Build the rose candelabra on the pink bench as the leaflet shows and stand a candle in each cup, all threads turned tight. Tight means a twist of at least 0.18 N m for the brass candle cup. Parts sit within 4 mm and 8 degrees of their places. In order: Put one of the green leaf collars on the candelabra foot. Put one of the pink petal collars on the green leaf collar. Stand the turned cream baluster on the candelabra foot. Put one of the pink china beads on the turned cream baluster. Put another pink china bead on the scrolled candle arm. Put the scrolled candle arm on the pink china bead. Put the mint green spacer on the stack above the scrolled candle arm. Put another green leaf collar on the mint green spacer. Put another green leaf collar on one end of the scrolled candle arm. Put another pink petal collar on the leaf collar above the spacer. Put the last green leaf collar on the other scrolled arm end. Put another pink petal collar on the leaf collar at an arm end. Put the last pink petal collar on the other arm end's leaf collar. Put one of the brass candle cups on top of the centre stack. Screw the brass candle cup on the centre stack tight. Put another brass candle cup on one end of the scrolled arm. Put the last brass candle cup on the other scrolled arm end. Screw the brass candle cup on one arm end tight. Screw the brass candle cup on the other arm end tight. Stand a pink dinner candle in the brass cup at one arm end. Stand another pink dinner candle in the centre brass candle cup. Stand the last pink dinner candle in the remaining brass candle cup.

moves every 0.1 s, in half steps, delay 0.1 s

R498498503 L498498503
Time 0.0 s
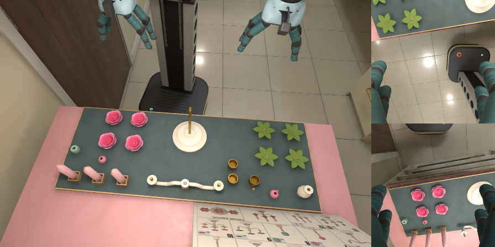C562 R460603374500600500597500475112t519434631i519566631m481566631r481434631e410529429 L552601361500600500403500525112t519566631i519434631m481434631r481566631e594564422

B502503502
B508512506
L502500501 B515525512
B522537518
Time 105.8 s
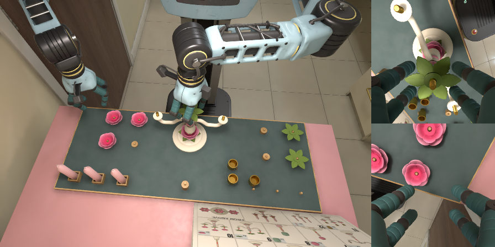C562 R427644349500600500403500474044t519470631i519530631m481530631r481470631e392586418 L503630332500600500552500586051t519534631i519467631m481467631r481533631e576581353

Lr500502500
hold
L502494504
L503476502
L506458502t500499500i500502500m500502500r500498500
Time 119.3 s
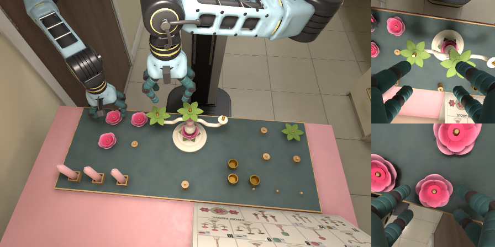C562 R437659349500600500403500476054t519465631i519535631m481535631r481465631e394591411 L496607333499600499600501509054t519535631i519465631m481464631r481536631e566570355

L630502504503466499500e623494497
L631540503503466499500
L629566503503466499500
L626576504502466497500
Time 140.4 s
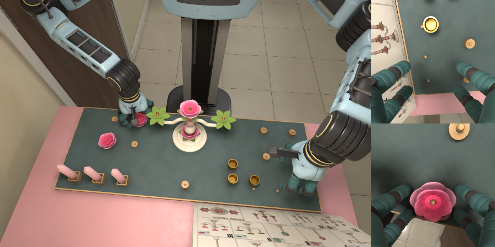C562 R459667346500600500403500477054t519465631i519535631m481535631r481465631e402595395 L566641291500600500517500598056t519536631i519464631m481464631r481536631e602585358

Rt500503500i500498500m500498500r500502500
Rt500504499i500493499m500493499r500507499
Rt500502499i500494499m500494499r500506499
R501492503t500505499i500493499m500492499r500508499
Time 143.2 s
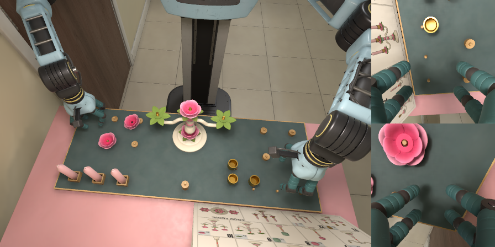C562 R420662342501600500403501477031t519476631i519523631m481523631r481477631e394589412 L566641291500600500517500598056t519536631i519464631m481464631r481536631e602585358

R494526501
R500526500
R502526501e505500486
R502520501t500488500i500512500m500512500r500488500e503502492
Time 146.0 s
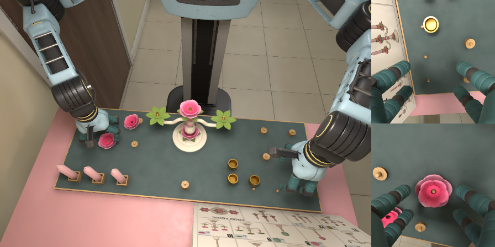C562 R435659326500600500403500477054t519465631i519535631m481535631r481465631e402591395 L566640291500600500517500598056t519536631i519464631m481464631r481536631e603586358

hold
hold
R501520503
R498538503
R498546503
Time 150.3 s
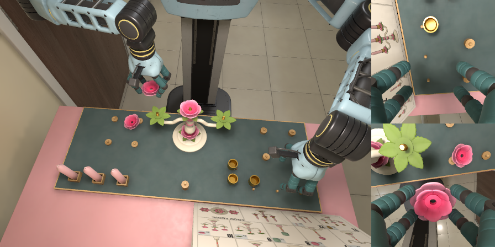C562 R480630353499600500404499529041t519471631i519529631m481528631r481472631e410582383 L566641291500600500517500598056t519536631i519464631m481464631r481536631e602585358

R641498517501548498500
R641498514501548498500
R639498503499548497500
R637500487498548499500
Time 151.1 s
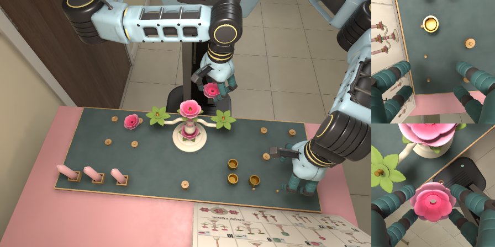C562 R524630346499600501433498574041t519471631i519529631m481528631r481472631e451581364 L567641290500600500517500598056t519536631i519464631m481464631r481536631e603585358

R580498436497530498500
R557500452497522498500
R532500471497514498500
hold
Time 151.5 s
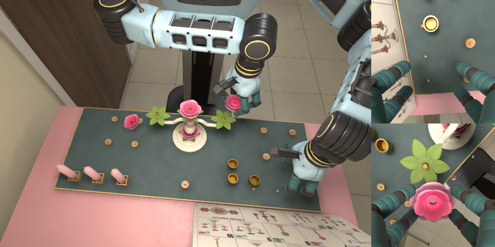C562 R536630337499600501445499583041t519471631i519529631m481528631r481472631e464580364 L567641290500600500517500598056t519536631i519464631m481464631r481536631e603585358

hold
hold
hold
hold
R487500494
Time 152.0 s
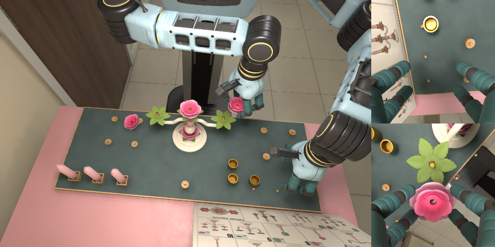C562 R536630336500600500446500584041t519471631i519529631m481528631r481472631e465580364 L567641290500600500517500598056t519536631i519464631m481464631r481536631e603585358

R474500485
R460502477
R453502473
R458502476
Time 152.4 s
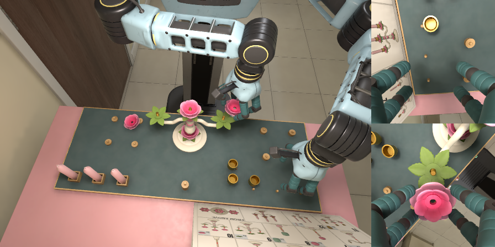C562 R532630333500600500446500584041t519471631i519529631m481528631r481472631e461581363 L567641290500600500517500598056t519536631i519464631m481464631r481536631e603585358

R466502482
R481506489
R491512496
R496514499
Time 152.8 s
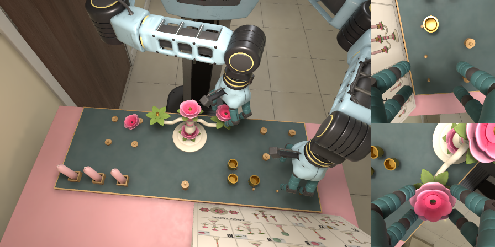C562 R527631330500600500446500584041t519471631i519529631m481528631r481472631e458581363 L567641290500600500517500598056t519536631i519464631m481464631r481536631e603585358

R498514503
R498510503
hold
hold
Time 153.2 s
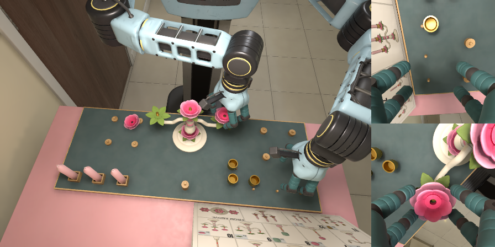C562 R527633330500600500446500584041t519471631i519529631m481528631r481472631e458582363 L567641290500600500517500598056t519536631i519464631m481464631r481536631e603585358

hold
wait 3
R496498502
hold
hold
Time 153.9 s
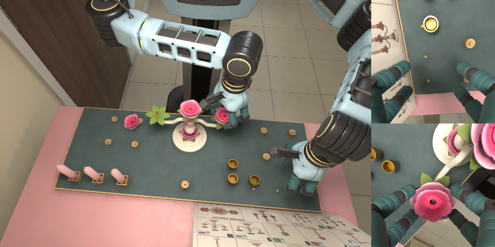C562 R527634330500600500446500584041t519471631i519529631m481528631r481472631e458582363 L567641290500600500517500598056t519536631i519464631m481464631r481536631e603585358

hold
hold
R498506503
R498514503t500502500i500496499m500496499r500504499
Rt500501500i500499500m500499500r500501500
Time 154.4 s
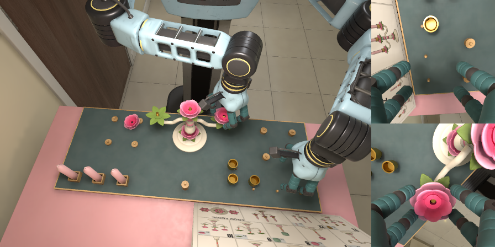C562 R527634330500600500446500584041t519471631i519529631m481528631r481472631e458583363 L567641290500600500517500598056t519536631i519464631m481464631r481536631e603585358

R498508503t500499500i500501500m500501500r500499500
Rt500497500i500503500m500504500r500497500
Rt500495500i500505500m500505500r500495500
Rt500491500i500509500m500509500r500491500
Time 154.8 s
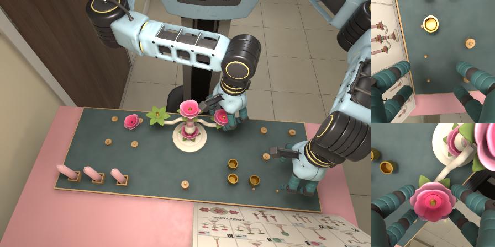C562 R527636330500600500446500584045t519469631i519531631m481530631r481470631e458583363 L567641290500600500517500598056t519536631i519464631m481464631r481536631e603585358

Rt500494500i500506500m500507500r500493500
Rt500497500
R496496502m500502500
R496478502
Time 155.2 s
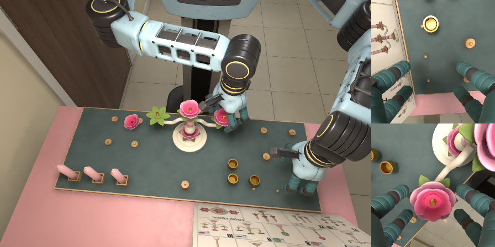C562 R527636330500600500446500584058t519463631i519537631m481537631r481463631e458583363 L567641290500600500517500598056t519536631i519464631m481464631r481536631e603585358

R495458504t500497500i500503500m500503500r500497500
R489434505
R477422506500498500500
R449426511500488500500
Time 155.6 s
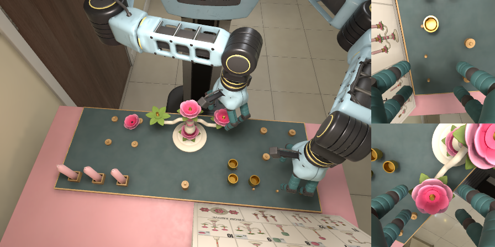C562 R526627330500600500446500584063t519460631i519539631m481539631r481461631e456579363 L567641290500600500517500598056t519536631i519464631m481464631r481536631e603585358

R418440517500476500500
R392464523500464500500
R379482524500458500500
R373494527502454501500
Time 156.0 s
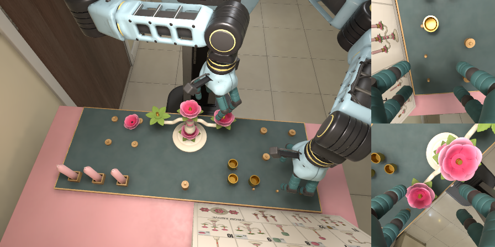C562 R513619333501600499435501576063t519460631i519539631m481540631r481460631e442577366 L567641290500600500517500598056t519536631i519464631m481464631r481536631e603585358

R373498527502452501500
R374500528502450501500
R375500526502450501500
R375502526503450502500
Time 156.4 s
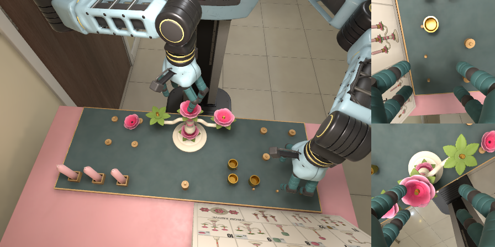C562 R490619337501600499415502552064t519460631i519539631m481540631r481460631e423578373 L567641290500600500517500598056t519536631i519464631m481464631r481536631e603585358

R375502526503452502500
R375502526502452501500
R378506526502452501500
R389520524501450503500
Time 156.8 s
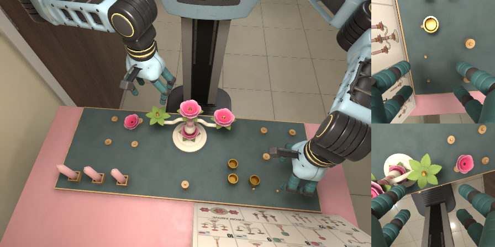C562 R472619341501600499405501530064t519460631i519539631m481540631r481460631e408580386 L567641290500600500517500598056t519536631i519464631m481464631r481536631e603585358

R406538521501450503500
R428566516501452503500
R450592512502452501500
R468614507502452501500
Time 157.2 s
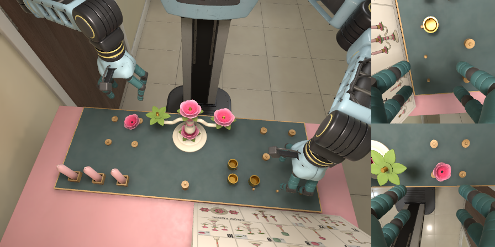C562 R456628344500600500400500499064t519460631i519539631m481540631r481460631e400584396 L566641291500600500517500598056t519536631i519464631m481464631r481536631e603585358

R481626506500452500500
R487628505500454500500e497534512
R488622507497458501500e499528509
R491600506497464501500
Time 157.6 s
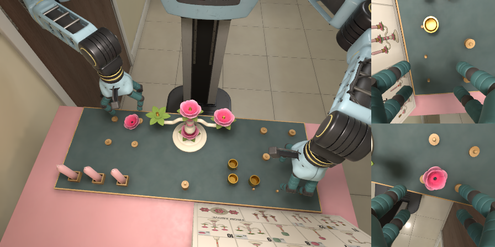C562 R453647344500600501403500475064t519460631i519539631m481540631r481460631e399590399 L566641290500600500517500598056t519536631i519464631m481464631r481536631e603585358

R494574505497474501500
R498542503498484499500
hold
hold
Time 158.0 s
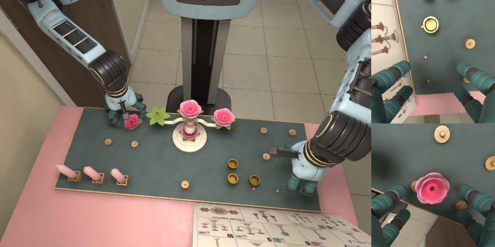C562 R452659345500600500408500461064t519460631i519539631m481540631r481460631e399592399 L566641291500600500517500598056t519536631i519464631m481464631r481536631e603585358

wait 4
R502498501
hold
hold
R503512499
R503526499
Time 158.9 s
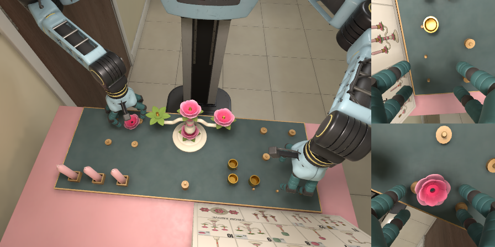C562 R452659345500600500408500461064t519460631i519539631m481540631r481460631e399592399 L566641291500600500517500598056t519536631i519464631m481464631r481536631e602585358

R503536499
R503536499
R502530501
R502522501
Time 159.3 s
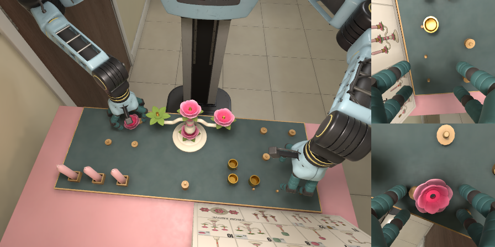C562 R453665344500600500408500461064t519460631i519539631m481540631r481460631e400594398 L566641290500600500517500598056t519536631i519464631m481464631r481536631e602585358

R493512500
R485504497
R480500494
R478498493
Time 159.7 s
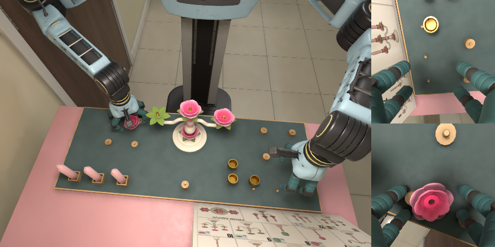C562 R451667344500600500408500461064t519460631i519539631m481540631r481460631e400595399 L566641291500600500517500598056t519536631i519464631m481464631r481536631e603585358

R478498493
R480496494
R491482499
R505466503500498500500
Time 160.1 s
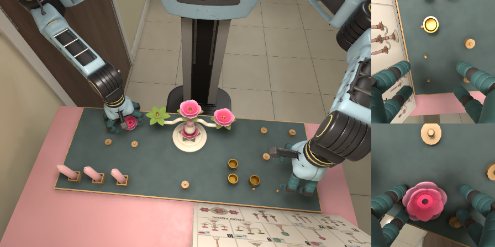C562 R448667342501600500408500461064t519460631i519539631m481540631r481460631e399594400 L566641291500600500517500598056t519536631i519464631m481464631r481536631e603585358

R511458505500488500500
R508462506501478503500
R505470503502466501500
R501476503500460500500t500505500i500496500m500496500r500504500
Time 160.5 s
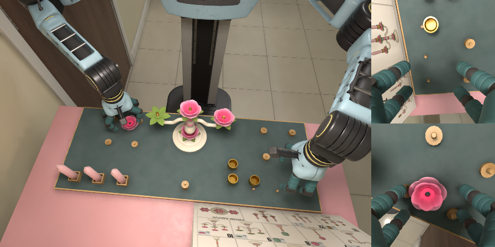C562 R449661343500600500411500454064t519460631i519539631m481540631r481460631e399592400 L566641291500600500517500598056t519536631i519464631m481464631r481536631e602585358

R500480500500454500500t500504500i500495500m500494500r500505500
R499484502500454500500t500504500i500496500m500496500r500504500
R501488503500454500500t500503500i500495500m500495500r500505500
R501492503500454500500t500501500i500499500m500499500r500501500
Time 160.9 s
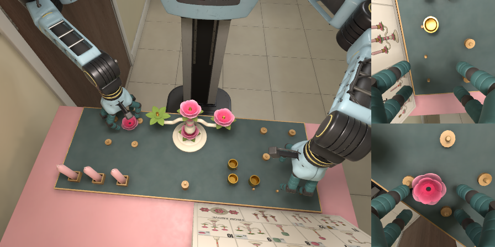C562 R449658343500600500426500433056t519464631i519536631m481536631r481464631e399591400 L566641291500600500517500598056t519536631i519464631m481464631r481536631e602585358

R501496503500454500500m500501500
R501500503500454500500i500501500m500501500r500499500
R501504503500454500500
R501506503500454500500
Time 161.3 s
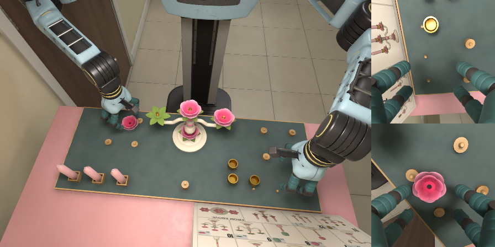C562 R449657343500600500447500415054t519465631i519535631m481535631r481465631e399591400 L566641291500600500517500598056t519536631i519464631m481464631r481536631e602585358

R502508501500454500500
R502510501500454500500
R501512503500456500500
R501510503500460500500
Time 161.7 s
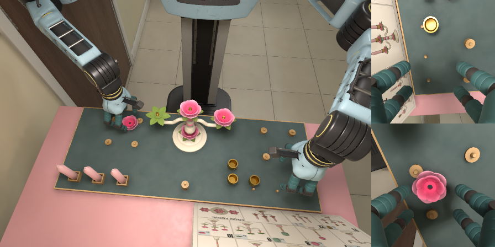C562 R449659343500600500471500404054t519465631i519535631m481535631r481465631e399592400 L566641291500600500517500598056t519536631i519464631m481464631r481536631e602585358

R501508503500468500500
R501506503500476500500
R501502503500486500500
hold
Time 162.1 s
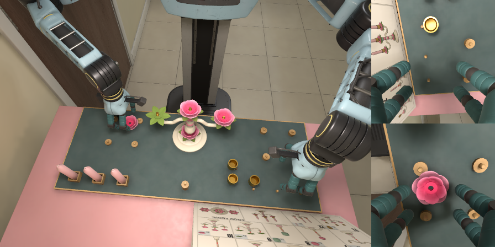C562 R449661343500600500490500400054t519465631i519535631m481535631r481465631e399592400 L566641291500600500517500598056t519536631i519464631m481464631r481536631e602585358

hold
hold
R507510505500492500500e502496494 L485506504t500494500i500506500m500506500r500494500
R511520505500486500500 L465516505t500488500i500512500m500512500r500488500
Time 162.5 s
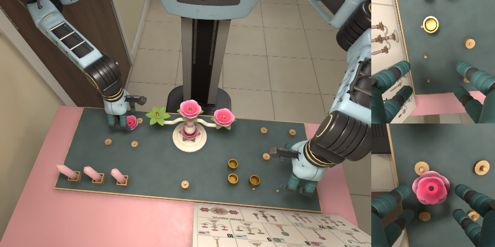C562 R449661343500600500493500400054t519465631i519535631m481535631r481465631e399592400 L565641291500600500517500598052t519534631i519466631m481466631r481534631e602585358

R511528505500486500500 L437528508t500488500i500512500m500512500r500488500
R508532503500490500500 L417536508t500488500i500512500m500512500r500488500
R504532505 L403544511t500498499i500503499m500503499r500496499
R502530504t500506500i500494500m500494500r500506500 L397546512t500496499i500506498m500506498r500493498e428516482
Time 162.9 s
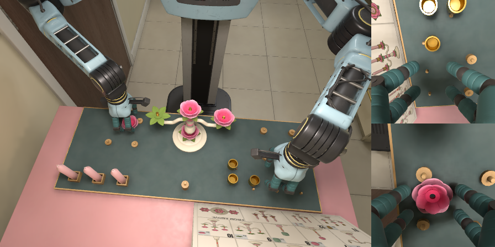C562 R451667344500600501498501400054t519465631i519535631m481535631r481465631e400593398 L552647292501600501517499598029t519522630i519477631m481477631r481523631e595588356

R501518503t500501500i500498500m500498500r500502500 L397544512t500499500i500501500m500501500r500498500
Rt500504500i500493499m500493499r500507499 L407542512t500496500i500506499m500506499r500494499
Rt500505500i500495500m500495500r500505500 L426534510
Rt500505500i500495500m500495500r500505500 L447524507t500500501i500500501m500500501r500499500
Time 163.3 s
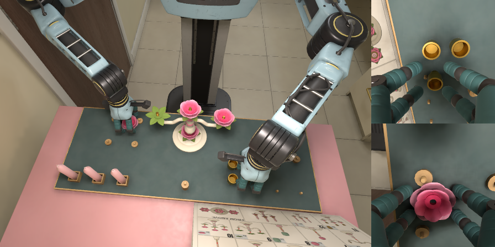C562 R450668344500600500499500400045t519469631i519531631m481530631r481470631e400593398 L538654293501600501517499598022t519519630i519481630m481481630r481518630e583591354

Rt500505500i500495500m500495500r500505500 L471512504t500498500i500503500m500503500r500496500
Rt500499500i500498500m500501500r500499500 Lt500500501i500500501m500500501r500500501
Rt500503499i500494499m500494499r500505499 L498500503499500502500t500497499i500505499m500504499r500496499
Rt500504499i500493499m500493499r500506499 Lt500501500i500499501m500499501r500503501
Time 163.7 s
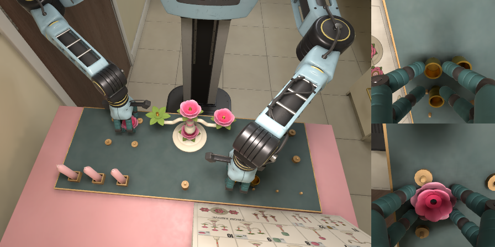C562 R450668344500600500499500400043t519471631i519530631m481529631r481471631e400593398 L534655293500600500517500598020t519519631i519483630m481482630r481517630e580592354

hold
hold
R502494501
R502488501 Li500499500
